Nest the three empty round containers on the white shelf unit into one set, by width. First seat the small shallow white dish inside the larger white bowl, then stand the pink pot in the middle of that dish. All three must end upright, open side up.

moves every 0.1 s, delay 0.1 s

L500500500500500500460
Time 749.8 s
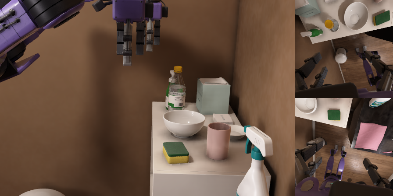C517 R489557518500600500499500400128e456513442 L503568620500600500499500400128e427526650

L501501499500498500460
L503503496500496500460
L506506492499492500460
L509509487498487500460
L511511484498484500460
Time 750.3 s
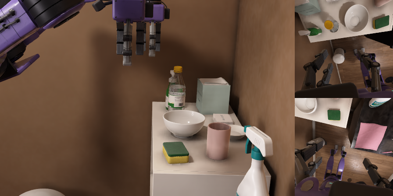C517 R488557518500600500499500400128e456513442 L506570617500600498512498401088e429526649

L512511483498482499460
L512511483497482499460
L512512483497482499472
L512512483498482499500
L512512483498482499500e508497493
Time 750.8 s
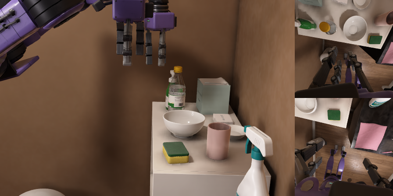C517 R488557518500600500499500400128e456513442 L513577608502600495546494411032e435526645

L512512483498482498500e507496493
L512511483498482498500
L513511484498482498500
L514512485498483498500
L514512485498482498500
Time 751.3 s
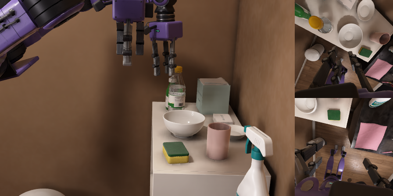C517 R489557518500600500499500400128e456513442 L520584599508599493573490433032e440525641

L514511485498482498500
L514511487498482497500
L515512487498482497500
L516512488499482497500e510497489
L516512488499482498500
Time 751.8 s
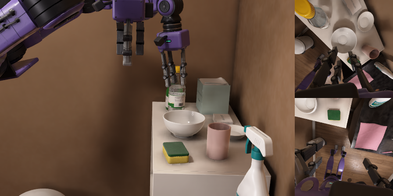C517 R488557518500600500499500400128e456513442 L529590591514599494592485463032e446525636

L516511489499483498500
L517512490500482497500
L518512490500482497500
L518511491499482497500
L518511492500482497500e513500483
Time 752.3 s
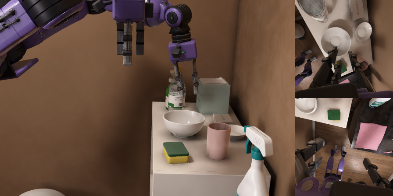C517 R489557518500600500499500400128e456513442 L539597586520598499598480497032e454526628

L518512492500482497500e513499481
L520512492500483497500
L520512494501482497500
L520512494501482497500
L520511494501482497500
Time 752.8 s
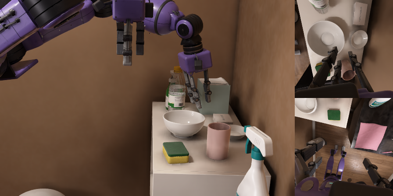C517 R489557518500600500499500400128e456513442 L550603582523597508592476531032e463527616

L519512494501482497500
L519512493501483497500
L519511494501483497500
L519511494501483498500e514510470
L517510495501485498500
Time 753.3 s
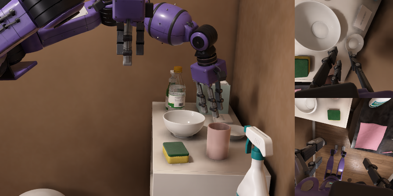C517 R488557518500600500499500400128e456513442 L561610579522596517575472559032e472533602

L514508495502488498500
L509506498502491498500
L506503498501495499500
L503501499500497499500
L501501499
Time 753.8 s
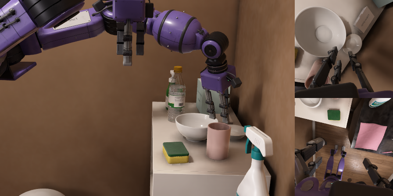C517 R489557518500600500499500400128e456513442 L566613578521595523565469570032e475538593

hold
hold
L496499502500502500482
L490499503500505500500
L481499504500509500500
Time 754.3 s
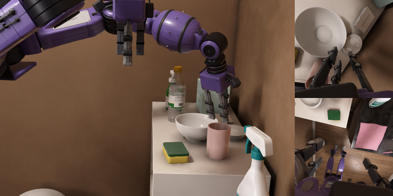C517 R489557518500600500499500400128e456513442 L564613578522595522567469568032e474536597

L473499506500513500500
L468499507500515501500e481482536
L467501508499516501500e480483534
L469508508499516501500
L475516508500514501500
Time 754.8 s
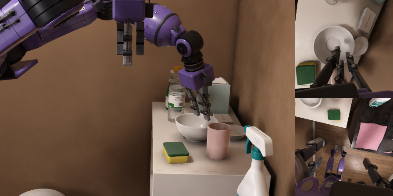C517 R488557518500600500499500400128e456513442 L547614581528595515583468546014e463527616

L490527508500508501500
L504533506500503501500
L508531504
L507523502
L504514502
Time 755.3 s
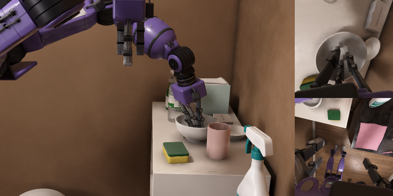C517 R489557518500600500499500400128e456513442 L547629584528595513587469539014e465534618

L502509502
L496505504e498498502
L490502507e494494507
L484501510e490493513
L481501513
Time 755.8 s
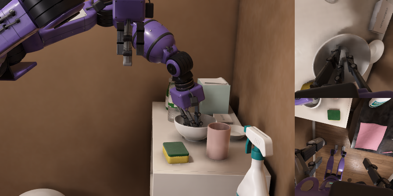C517 R489557518500600500499500400128e456513442 L543631587529595513586469539014e463534621

L484501510
L490499507
L494494502
L494486499
L492471496
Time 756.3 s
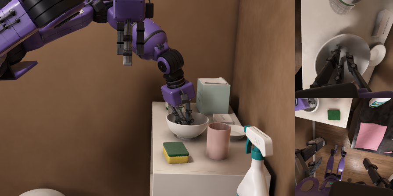C517 R489557518500600500499500400128e456513442 L537628590528595513587469539014e458531625

L493461494500498500500e490482503
L508465489500493501500e501485488
L525475485500487501518e516494471
L537488483500483500500e525503461
L542496484500482500500e528510455
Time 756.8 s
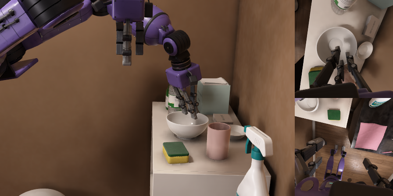C517 R489557518500600500499500400128e456513442 L545613584525595518578469554017e462526616

L542500485500483500500
L540499486500484499500
L533499488501486499500
L526500490501489499500
L518500494500493498500
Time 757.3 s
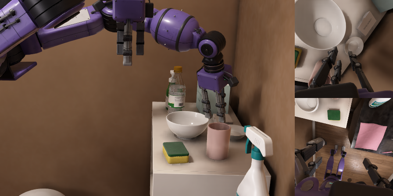C517 R489557518500600500499500400128e456513442 L565613577518595524560470574032e476538592

L510500497500496498500
L505500499501498499500
hold
hold
hold
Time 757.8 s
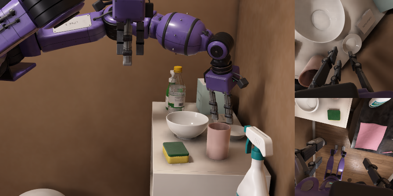C517 R489557518500600500499500400128e456513442 L567613576518595525557469576032e477541588

hold
hold
L501505502
L503511503
L504520506
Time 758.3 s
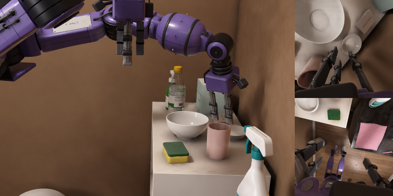C517 R488557518500600500499500400128e456513442 L568615577518595525557469576032e478543588

L505527507
L505527507
L505524506e502515496
L505521505e502514494
L504518505
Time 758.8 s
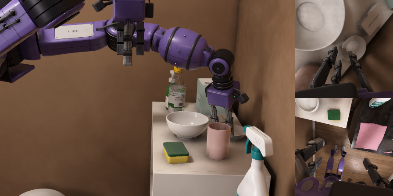C517 R489557518500600500499500400128e456513442 L571628581518595525557469576032e479552586

L503513503
L501508502
L500504501
hold
hold
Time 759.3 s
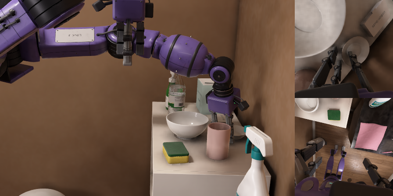C517 R488557518500600500499500400128e456513442 L571633582518595525557469576032e480556585

L501500500500500500468
hold
L500500500
hold
hold
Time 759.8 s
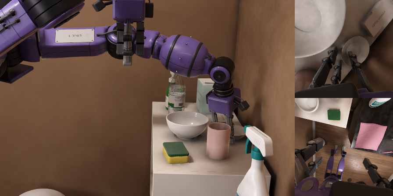C517 R489557518500600500499500400128e456513442 L571633582518595525557469576026e480556585

hold
hold
hold
hold
hold
L498493501
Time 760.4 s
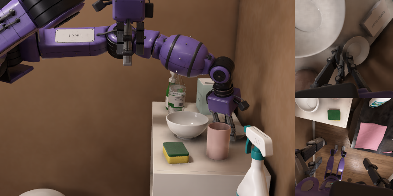C517 R489557518500600500499500400128e456513442 L572633582519595525557469576011e480556585

L496485501
L496479500
L496474499
L497465500
L497458500e494473503
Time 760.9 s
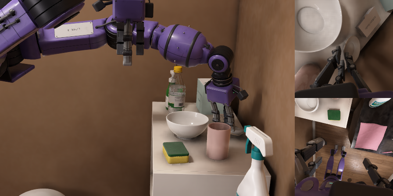C517 R489557518500600500499500400128e456513442 L570620582518595525557469576009e478546589

L491454501500504500500
L484456502501508499500
L475473505502513498500
L468490506503517498500e476468542
L465500506502518498500e474475541
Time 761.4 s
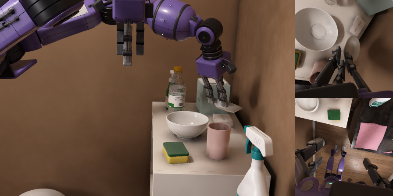C517 R489557518500600500499500400128e456513442 L559602584527593524569464563009e468527605

L464502505502518498500e474483541
L464502505502518498500e475495544
L464503505501517498500e474500543
L465504505501517498500e474504540
L467503504501517497500e475510538
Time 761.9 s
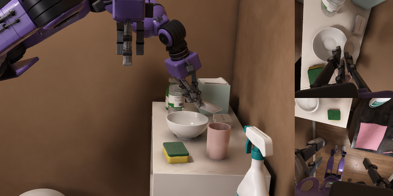C517 R489557518500600500499500400128e456513442 L539604586539591516584458534009e453523628

L472503504501515498500
L478502503501511498500
L486501502500507499500
L493501501500504500500
L497500501500502500500
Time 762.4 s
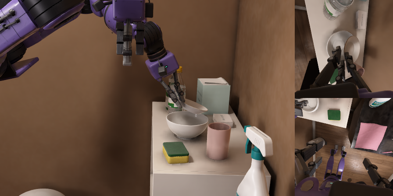C517 R488557518500600500499500400128e456513442 L528605587544589509588455517009e443526639

hold
L499500500
hold
hold
hold
L500504500
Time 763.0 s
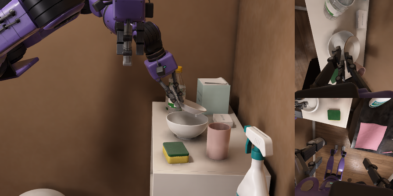C517 R489557518500600500499500400128e456513442 L528605587544589508588455517009e443526639

L500509500500500501500
L500515500
L501518500
L501518501
L501516501
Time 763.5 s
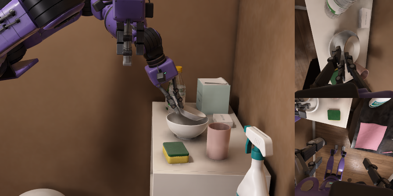C517 R489557518500600500499500400128e456513442 L528612587543590508588456517009e446529639

L501512500
L501508500500500501510e503499497
L501503500500500501505
hold
hold
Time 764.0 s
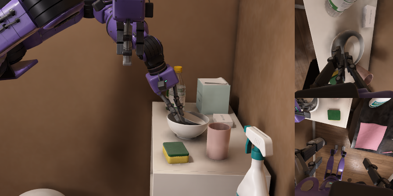C517 R488557518500600500499500400128e456513442 L528617587543590508589457517009e447530637

hold
hold
L500500500500500500506
L500501500499500502500
L501502500499500505500
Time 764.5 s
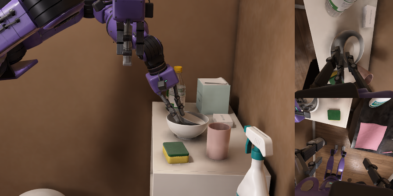C517 R488557518500600500499500400128e456513442 L528617587541591508589458517014e447530637

L502503501499500509500
L502504500498501513500
L502505500497501516500
L502505500497500517500
L502505500498500516500
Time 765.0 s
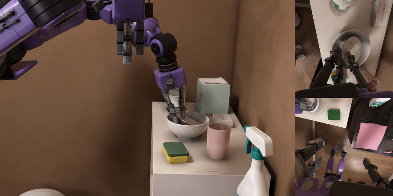C517 R488557518500600500499500400128e456513442 L529619588517599503597483518020e453532632

L502504500498500514500
L502503500498500510500
L501502500499500507500e508502490
L501496500500500504500
L500490500
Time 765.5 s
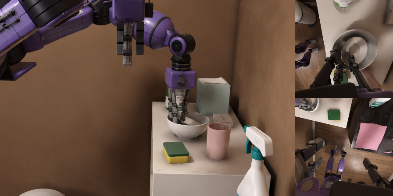C517 R489557518500600500499500400128e456513442 L529619588498600500598502519020e459534626

L500484500
L500482500
L500486500
L500490500
L501495500
